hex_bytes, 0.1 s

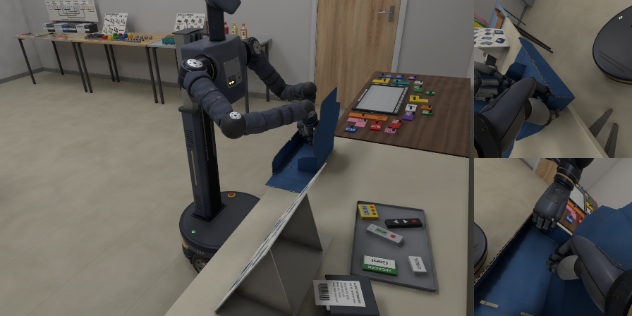R 278 713 1407, 2 100 1, 54 -2 84, 0, tips 14 45 123, 21 52 126, 4 49 124, -12 50 121, -28 89 109. L 290 761 1564, 30 95 2, 55 -19 81, 6, tips 15 -35 124, 21 -57 125, 4 -55 123, -12 -53 121, -27 -55 110. Base. Camera 1543, -3 48 88, 100 6 0

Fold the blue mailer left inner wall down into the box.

7F98C07BA7FE7CD7E7FFF7FF7F180E80580C803800800800800800800800800800800800800800800800FF08008008008008008008008008007F380F7FA800800800800800800
